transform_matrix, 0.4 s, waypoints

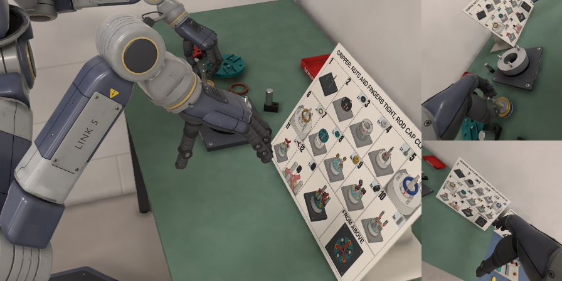R 375 -380 327, 0 0 -100, 100 0 0, 96, tips 15 -12 123, 21 106 124, 4 106 125, -13 107 122, -28 104 102. L 513 237 69, 8 -7 -99, -76 64 -11, 24, tips 15 -27 124, 24 -67 125, 6 -67 125, -10 -40 66, -21 -39 59. Base. Camera 199 -973 865, 20 74 -64, 96 -28 -2
right matrix: 0.000 1.000 -0.002 0.375 1.000 0.000 0.000 -0.380 0.000 -0.002 -1.000 0.327; gripper: 0.096; thumb: 0.015 -0.012 0.123; index: 0.021 0.106 0.124; middle: 0.004 0.106 0.125; ring: -0.013 0.107 0.122; little: -0.028 0.104 0.102
left matrix: -0.641 -0.763 0.082 0.513 -0.767 0.638 -0.066 0.237 -0.002 -0.105 -0.994 0.069; gripper: 0.024; thumb: 0.015 -0.027 0.124; index: 0.024 -0.067 0.125; middle: 0.006 -0.067 0.125; ring: -0.010 -0.040 0.066; little: -0.021 -0.039 0.059
base: 0.000 0.000 0.000

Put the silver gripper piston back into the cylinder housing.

right matrix: 0.000 1.000 -0.002 0.375 1.000 0.000 0.001 -0.379 0.001 -0.002 -1.000 0.327
left matrix: -0.641 -0.763 0.082 0.513 -0.767 0.638 -0.066 0.237 -0.002 -0.105 -0.994 0.070; gripper: 0.010; thumb: 0.015 -0.035 0.125; index: 0.024 -0.060 0.125; middle: 0.006 -0.058 0.125; ring: -0.010 -0.040 0.067
